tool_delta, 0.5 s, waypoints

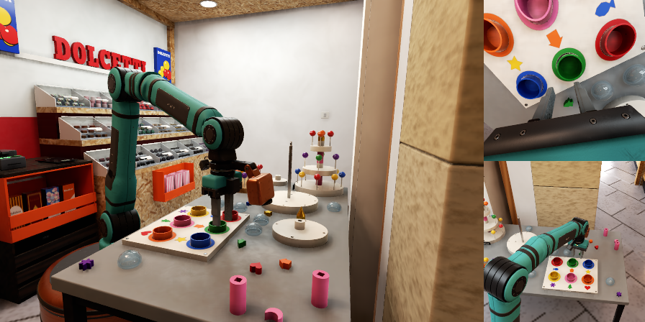R -48 263 710, 0 100 0, 58 0 81, 38. Camera 1101, 0 15 99, 100 -1 0

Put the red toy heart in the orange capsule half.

R352428503500499491500
